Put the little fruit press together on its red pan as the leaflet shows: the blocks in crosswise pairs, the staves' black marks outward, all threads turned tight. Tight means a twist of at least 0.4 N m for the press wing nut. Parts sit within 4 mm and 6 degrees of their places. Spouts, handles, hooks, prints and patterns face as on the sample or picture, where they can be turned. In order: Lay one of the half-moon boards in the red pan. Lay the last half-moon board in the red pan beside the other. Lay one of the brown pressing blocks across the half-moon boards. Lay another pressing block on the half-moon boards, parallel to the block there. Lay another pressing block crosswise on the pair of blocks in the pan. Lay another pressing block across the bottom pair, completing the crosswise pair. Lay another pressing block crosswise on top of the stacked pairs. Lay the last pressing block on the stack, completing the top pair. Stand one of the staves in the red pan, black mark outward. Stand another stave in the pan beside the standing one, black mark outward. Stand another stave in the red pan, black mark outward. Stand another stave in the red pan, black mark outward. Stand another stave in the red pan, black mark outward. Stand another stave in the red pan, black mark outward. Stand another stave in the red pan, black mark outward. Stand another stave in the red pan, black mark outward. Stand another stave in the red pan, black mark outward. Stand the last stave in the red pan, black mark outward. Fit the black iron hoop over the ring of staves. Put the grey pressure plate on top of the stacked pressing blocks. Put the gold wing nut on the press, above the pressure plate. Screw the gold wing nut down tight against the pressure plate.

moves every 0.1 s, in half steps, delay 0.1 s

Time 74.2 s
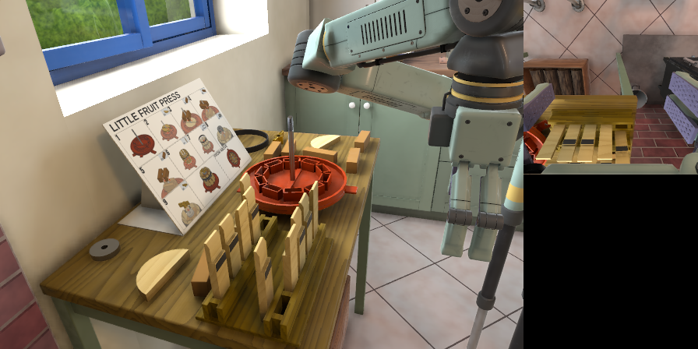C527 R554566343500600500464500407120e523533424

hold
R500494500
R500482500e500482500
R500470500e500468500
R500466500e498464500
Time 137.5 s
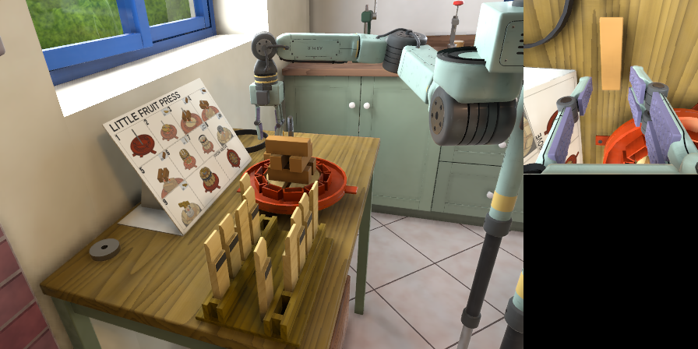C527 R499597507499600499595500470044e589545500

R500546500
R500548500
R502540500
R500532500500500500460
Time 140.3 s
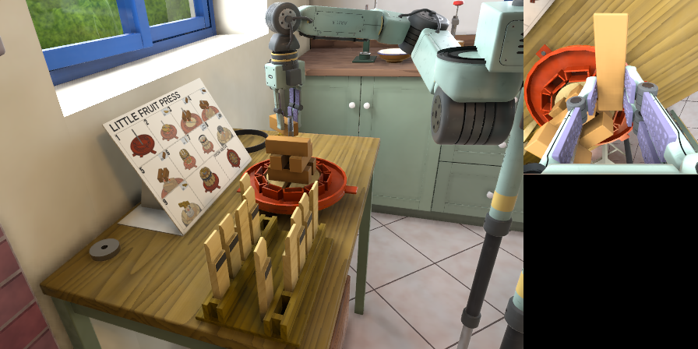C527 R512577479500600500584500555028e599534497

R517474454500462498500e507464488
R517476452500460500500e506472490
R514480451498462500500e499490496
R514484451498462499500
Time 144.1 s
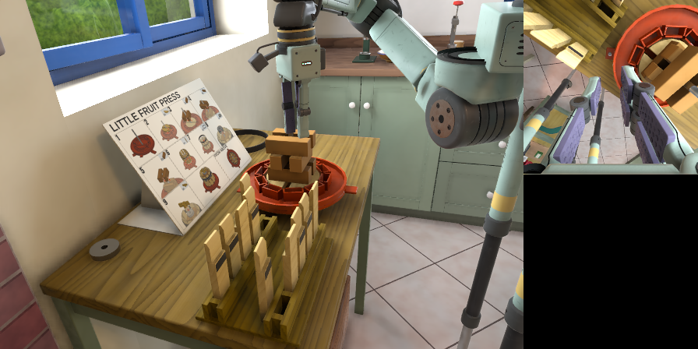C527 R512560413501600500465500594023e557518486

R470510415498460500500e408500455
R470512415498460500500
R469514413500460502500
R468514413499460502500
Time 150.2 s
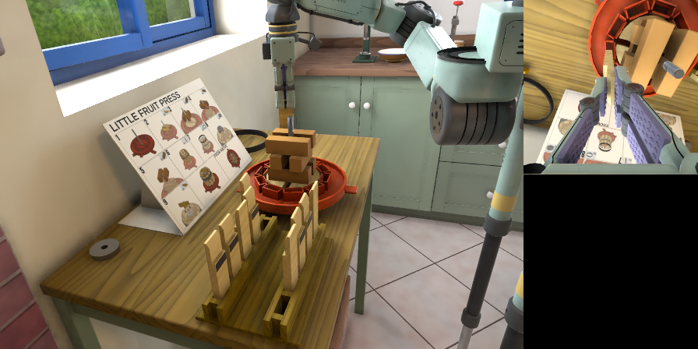C527 R511564471500600500493500400007e595528496

Re508496498
hold
hold
R500508500500498500500
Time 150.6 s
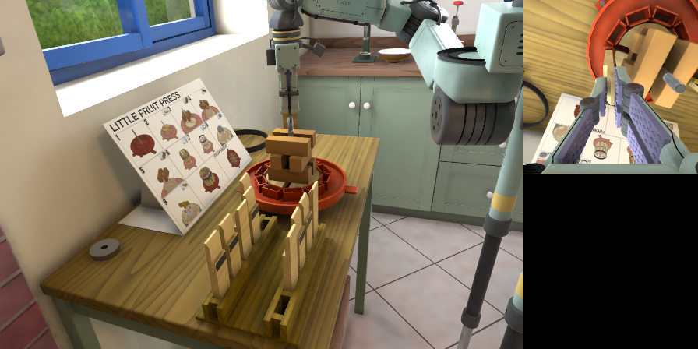C527 R512566471500600500494500400007e596528496

R500516500498498500500
R500520500
R500518500
R500522500
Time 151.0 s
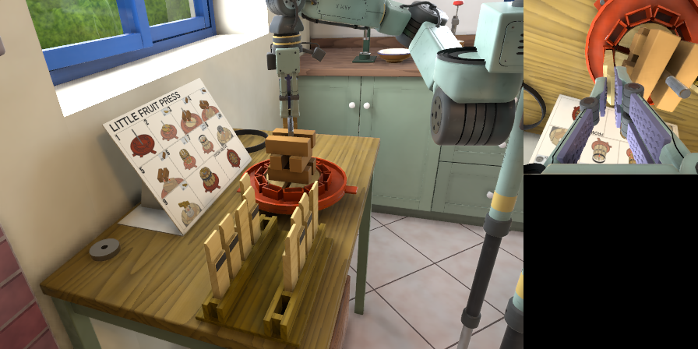C527 R512569471500600499495499400007e596530496

R500526500
R500522500
R500514500500500500510
R500506500500500500508
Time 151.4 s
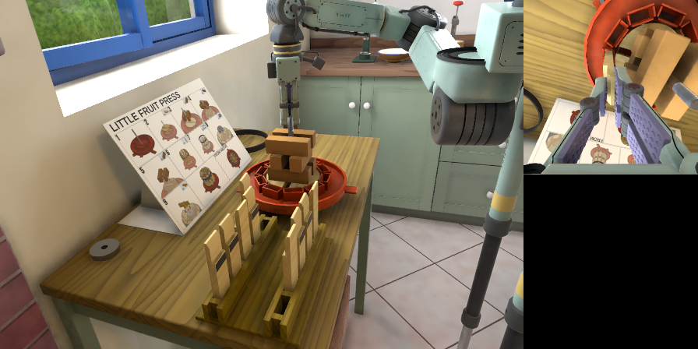C527 R512574471500600499495499400008e597532497

hold
hold
hold
hold
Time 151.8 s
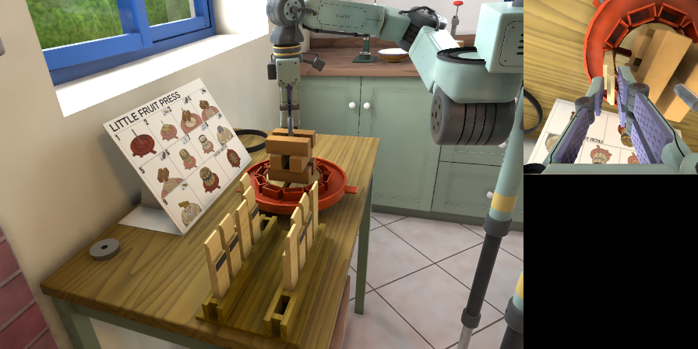C527 R512574471500600499495499400016e597533497

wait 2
R502478500
R501456498500502500500
R497438482500514500500
R493434463500528500508e485442481
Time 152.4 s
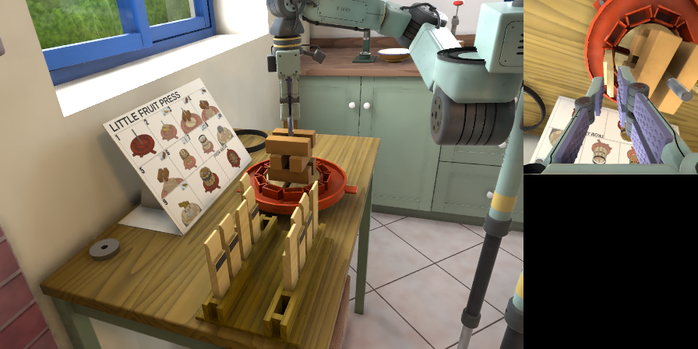C527 R512566469500600499491499400016e596529496

R491450442500536500500e482438478
R492472430500540500500
R493492423500540500500e476466486
R492498421500540500500e463484493
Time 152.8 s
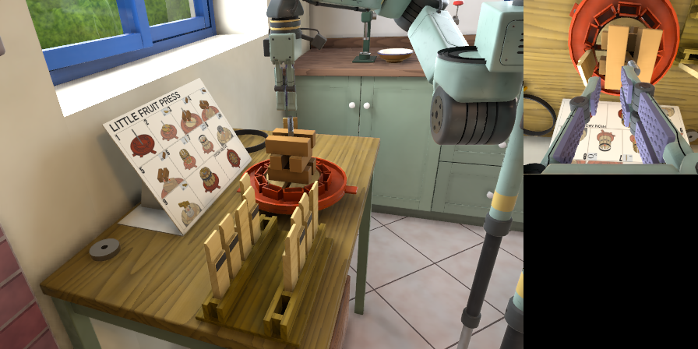C527 R511559456500600500465500406024e592518492

R494502419498540500500e456494497
R494502421498540499500e452498498
R494502419498540499500e449494494
R494504419500540500500e443500494
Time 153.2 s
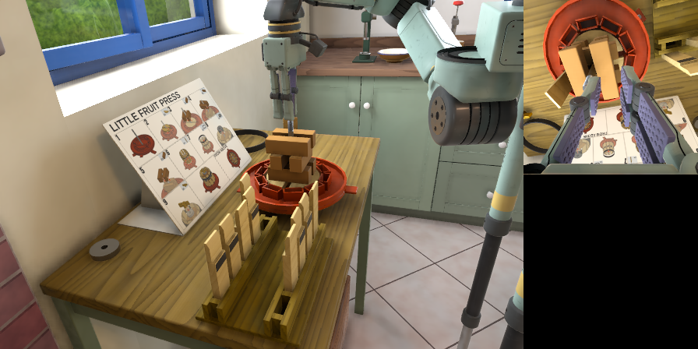C527 R509560439500600500440500420024e582516491

R494506419500540500500e433508496
R494508419500540500500e426514494
R494508419498540500500e431504487
R496508419498542500500e433498480
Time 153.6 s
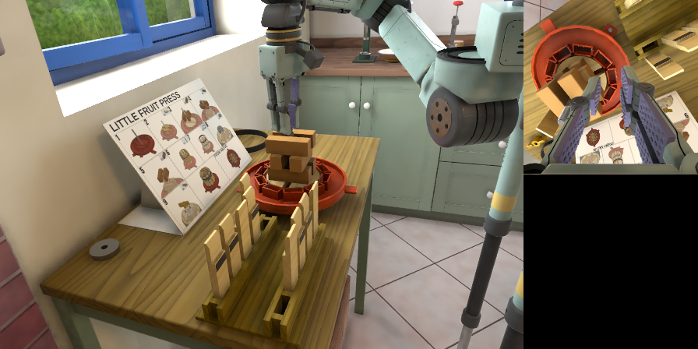C527 R508561423500600500420500441024e567517489

R496506420498540500500e428502477
R494508419500540500500e419508473
R494508419500540498500e415512468
R494506419498542499500e424502462
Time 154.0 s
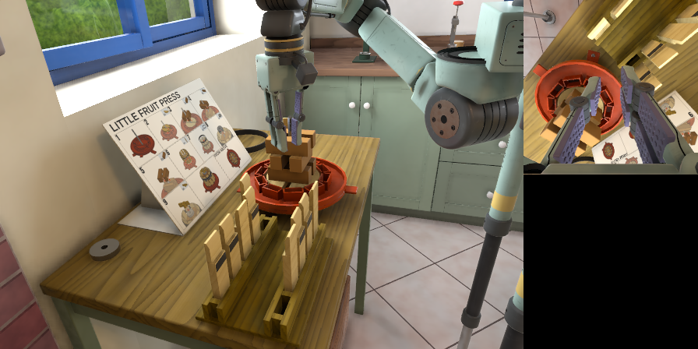C527 R507562406500600500406500466024e551517483

R494506419498542500500e429500458
R494506421500540502500e427506455
R494508419500540500500e427506448
R494508419498540500500e432504445
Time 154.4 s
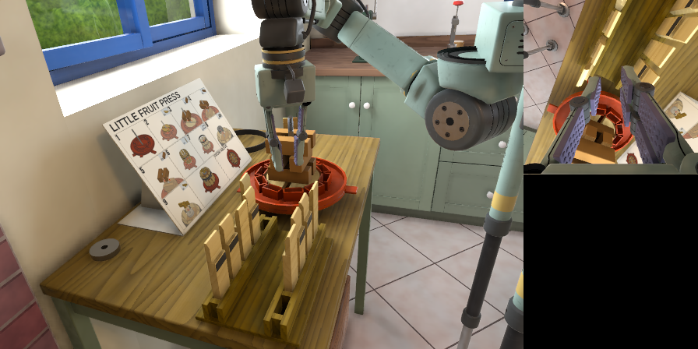C527 R506564389500600500400500495024e536518473

R494508421498540500500e434510443
R494510421500540500500e431518439
R495516425500538500500e445508440
R495520433498536500500e457506445
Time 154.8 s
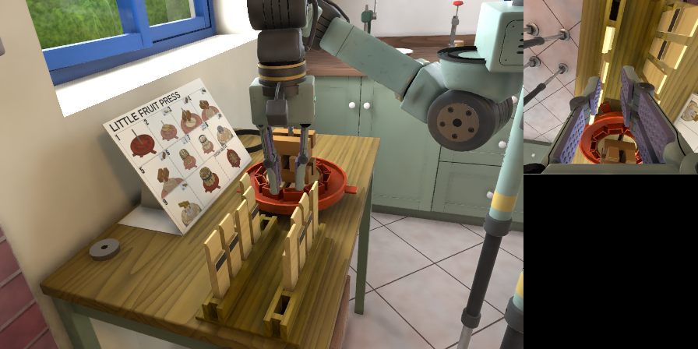C527 R505566372501600501403500523024e522520460

R497522455498526500500e469514467
R498522476498518500500e477522481
R500514492e488516495
hold
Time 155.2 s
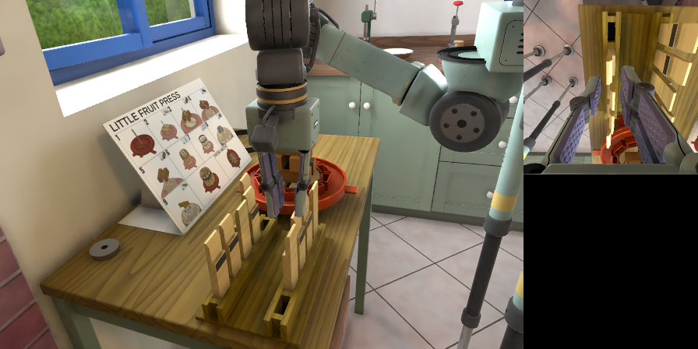C527 R504570366500600500407500536024e517523455

hold
hold
R500512500
R500526498
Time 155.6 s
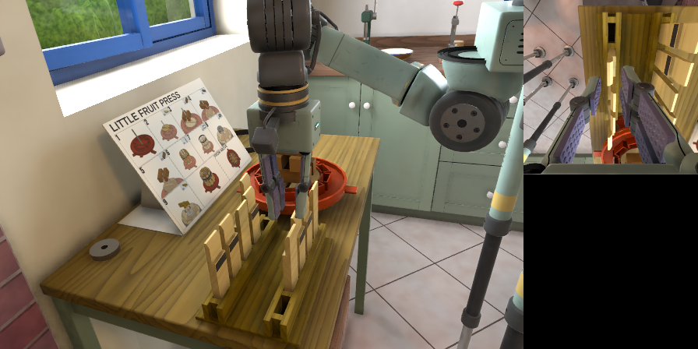C527 R504571366500600500407500536024e517523455

R500538498
R500540500
R500534500
R502524500500500502477
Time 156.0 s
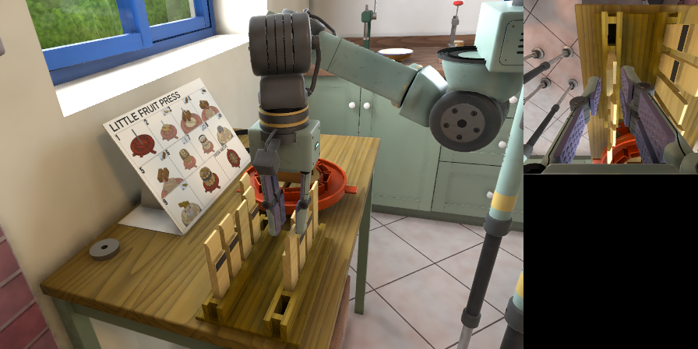C527 R504579366500600500407500536024e516526455

R500514500
R500508500
hold
hold
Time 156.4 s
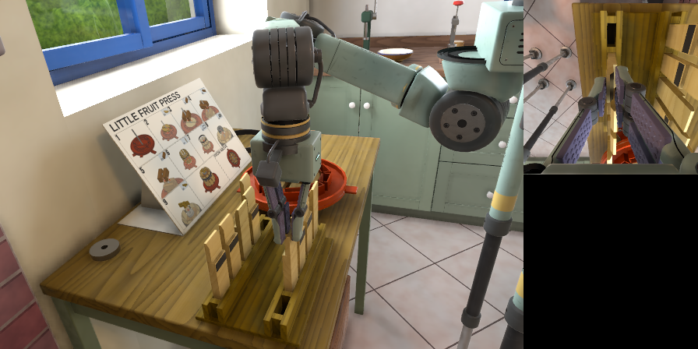C527 R504581366499600500407499536008e516527455

hold
hold
hold
R500478500
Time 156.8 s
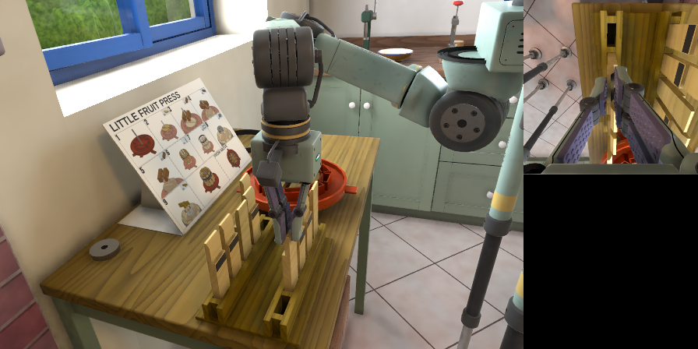C527 R504581366499600500407499536008e516526455

R500450500
R498418500
R495398503502502500500
R477390508501508498500
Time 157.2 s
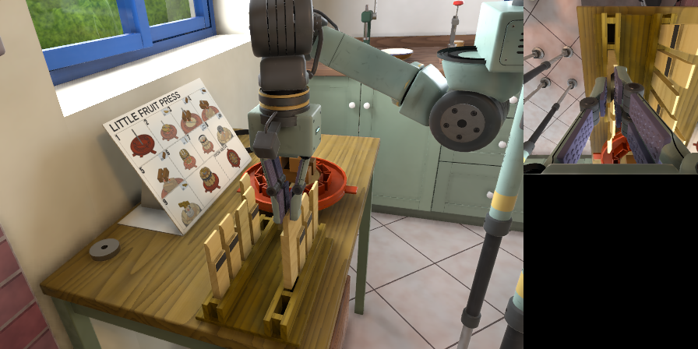C527 R504566366499600500407499536008e518520454

R459398517500512498500
R448410538500514500500
R449424560500516502500
R457442583500518502500
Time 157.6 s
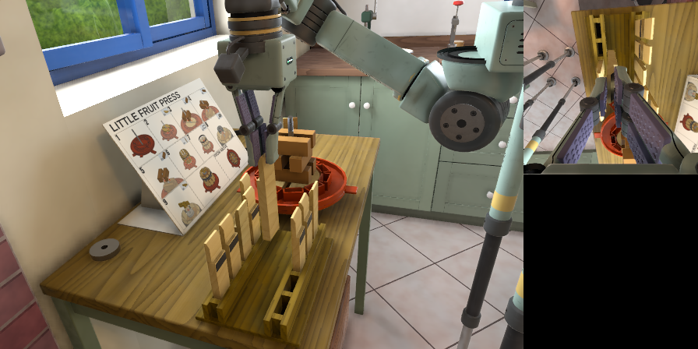C527 R495547373500600500411500545008e523514455

R467456599500518500500
R476472609502516500500
R482478616502516500500
R487486617502516500500
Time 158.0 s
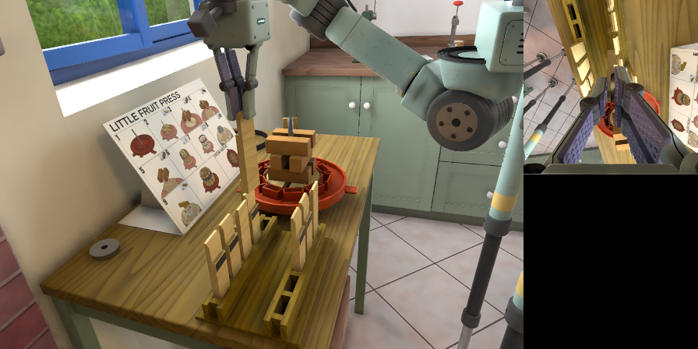C527 R489539395500600500417500556008e532514467

R490490614502514500500
R492494615502514500500e558508551
R495494617500514500500e570498548
R497498618500516500500e567502545
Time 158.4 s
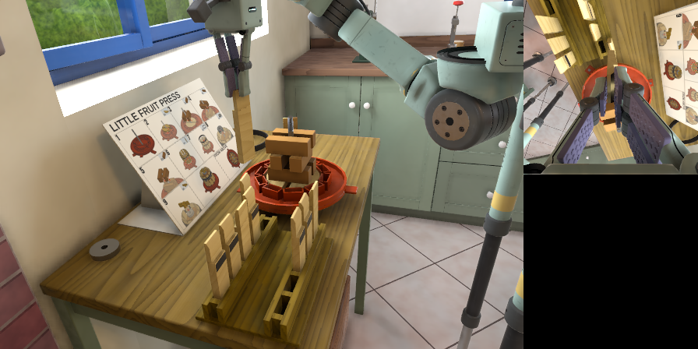C527 R487538419500600500423500564008e544516478

R501504615502516500500e560510540
R504512614502516500500e571498536
R509518615502516500500e575500535
R517528609500516502500
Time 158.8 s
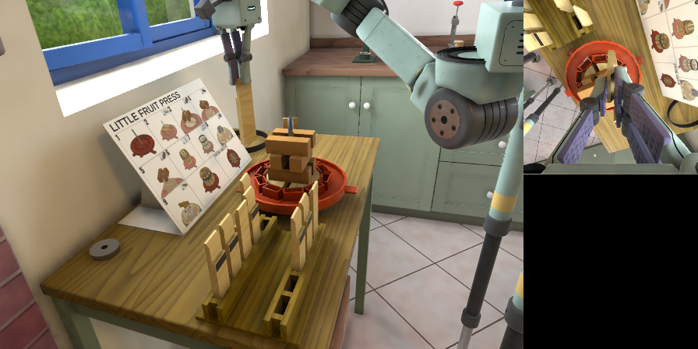C527 R488540444500600500431500573008e558517486

R524542601500516502500e572518531
R535560590502518500500e584512528
R544570574502518500500e581520527
R544576553500514500500
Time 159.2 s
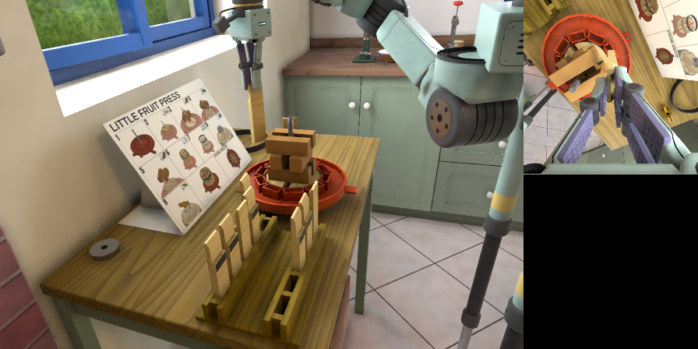C527 R495551462500600500441499581008e574521492

R538576536500510500500
R525558518500508498500
R514540507
R505520503500502500500
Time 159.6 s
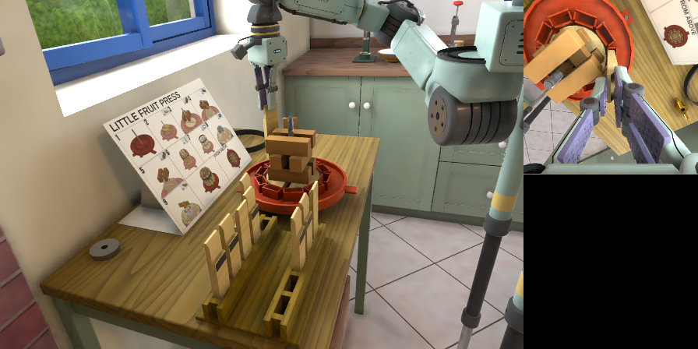C527 R501564468500600500446500584008e583528496

hold
hold
hold
R500506498502500501500
R500514498
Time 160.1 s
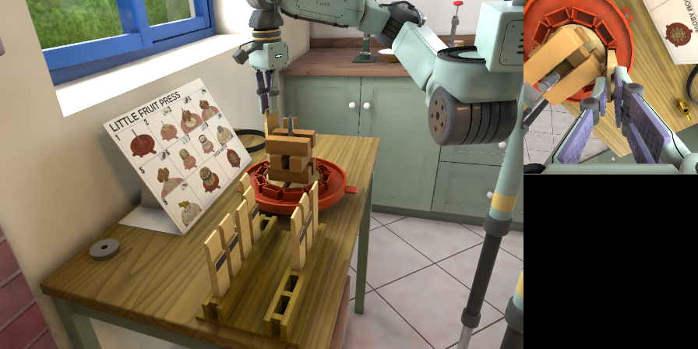C527 R501565468500600500446500584008e583529496

R500518500500500502500
R498518500
R500522500
R500526500
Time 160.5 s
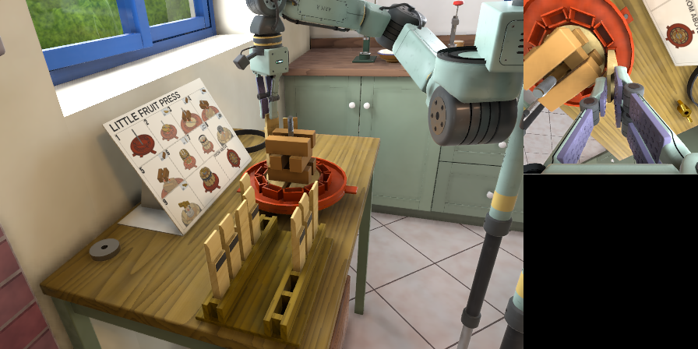C527 R501568468499600501446499584008e584531497

R500522500
R500514500500500500510
R500506500500500500508
hold
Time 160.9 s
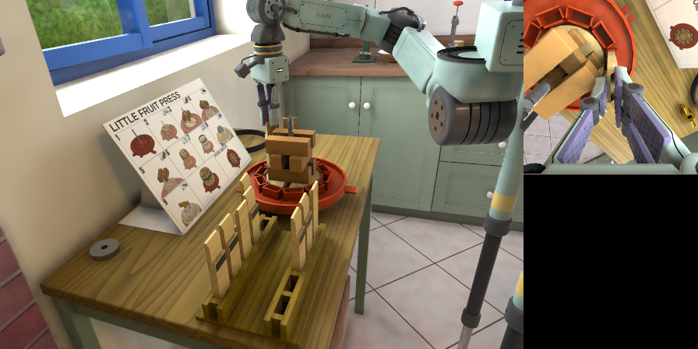C527 R501572468499600501446498584011e584533497

hold
hold
hold
hold
hold
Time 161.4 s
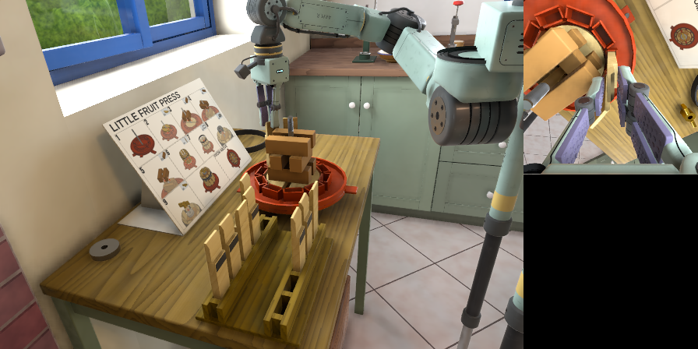C527 R501572468499600501446499584016e584533497

R500480500
R501460496500498500500
R505442472500492500500
R513440445500484500508
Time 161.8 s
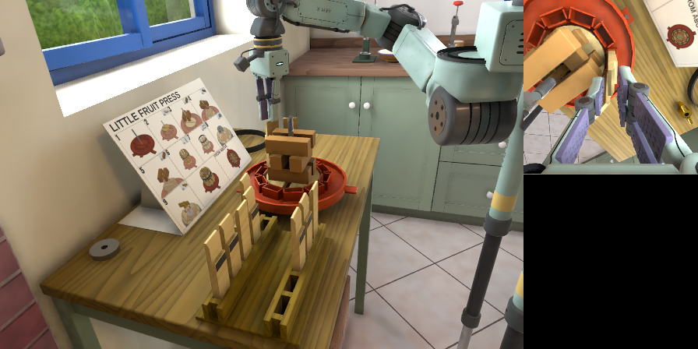C527 R501566466499600501444499583016e583529496

R519448421500478500500
R523462405500476498500
R524478399500474498500
R523486395500474498500
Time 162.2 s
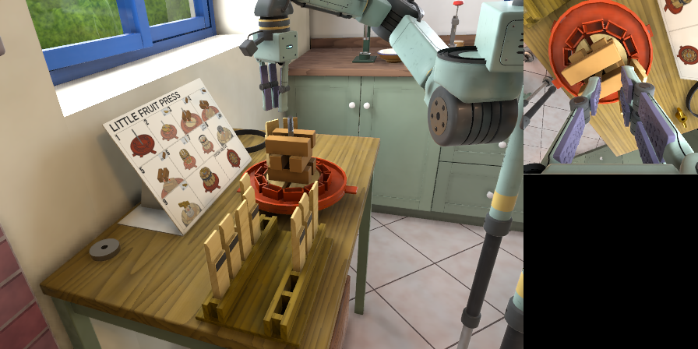C527 R506557447499600501431498572024e579523494

R523496395500474498500
R524506393498474499500
R525518397498474499500
R524528399498474499500
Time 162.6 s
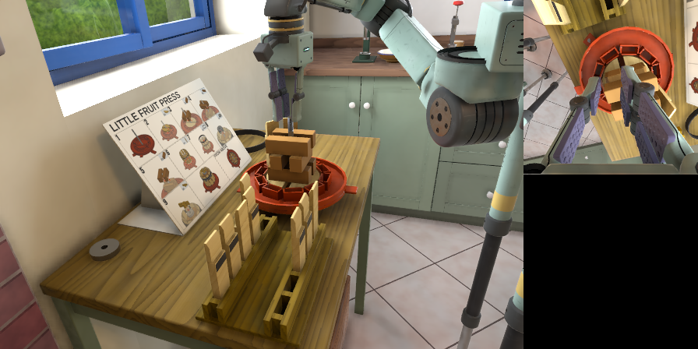C527 R511558426499600501419499559024e570519490

R524538399498472499500
R521546406498474499500
R519548419498478499500e436506477
R516544432498482499500e427528481
